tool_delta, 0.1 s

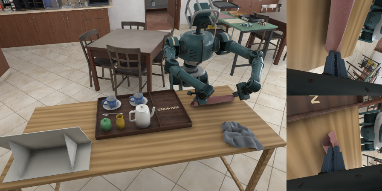R 337 778 1087, -8 75 66, -12 -66 74, 3. L 620 777 1127, -10 74 66, -10 -67 74, 3. Base. Camera 863, -2 56 83, 100 4 0

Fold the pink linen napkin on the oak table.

R500496499500501501502 L500496499500500500503 B500500500
